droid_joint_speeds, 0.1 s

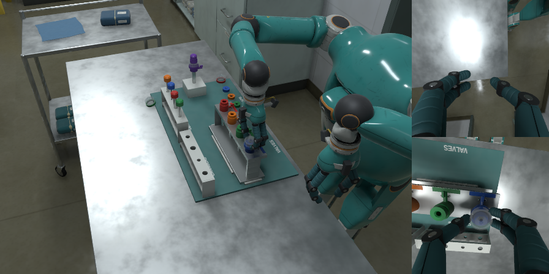R joints 106 36 -73 92 -82 91 158, 447 9 154, -1 2 -100, -19 98 2, 32, tips 0 -25 145, 12 23 146, -12 24 146. L joints 95 92 -58 111 -70 102 -145, 400 337 251, 1 0 -100, -99 17 -1, 34, tips 0 26 145, 12 -25 147, -12 -25 146. Torso joints 464. Base. Camera 857 822 945, -23 -72 -65, -95 31 0

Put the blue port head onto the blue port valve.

[0.00, 0.01, -0.01, 0.03, -0.02, -0.02, 0.16, 0.86, 0.000, 0.000, 0.000, 0.000, 0.000, 0.000, 0.000, 0.000, 0.000, 0.00, 0.00, 0.00, 0.00, 0.00, 0.00, 0.00, 0.73, 0.000, 0.000, 0.000, 0.000, 0.000, 0.000, 0.000, 0.000, 0.000, 0.000, 0.000, 0.000, 0.00]
